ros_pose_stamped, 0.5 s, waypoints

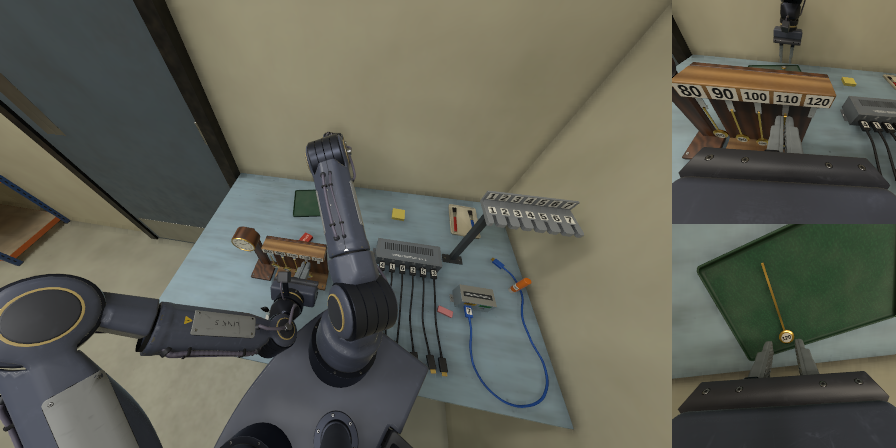R 471 -634 44, 1 -2 -100, 91 42 1, 31. L 265 -239 145, 42 -80 -42, -89 -46 0, 2. Base. Head -53 53. Camera 18 -62 741, 37 -48 -80, -79 -61 0
right_pose: {position: {x: 0.4714, y: -0.6344, z: 0.0440}, orientation: {x: 0.537, y: 0.844, z: -0.003, w: 0.010}}
right_gripper: {position: 0.0313}
left_pose: {position: {x: 0.2655, y: -0.2391, z: 0.1451}, orientation: {x: 0.721, y: -0.439, z: 0.458, w: 0.279}}
left_gripper: {position: 0.0017}
base: {forward: 0.0000, left: 0.0000, turn_left: 0.000}
head: {pan: -0.917, tilt: 0.924}

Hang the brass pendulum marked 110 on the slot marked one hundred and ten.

right_pose: {position: {x: 0.4714, y: -0.6343, z: 0.0440}, orientation: {x: 0.538, y: 0.843, z: -0.003, w: 0.011}}
left_pose: {position: {x: 0.2669, y: -0.2435, z: 0.1393}, orientation: {x: 0.721, y: -0.439, z: 0.458, w: 0.279}}
left_gripper: {position: 0.0000}
base: {forward: 0.0000, left: 0.0001, turn_left: 0.000}
head: {pan: -0.915, tilt: 0.923}
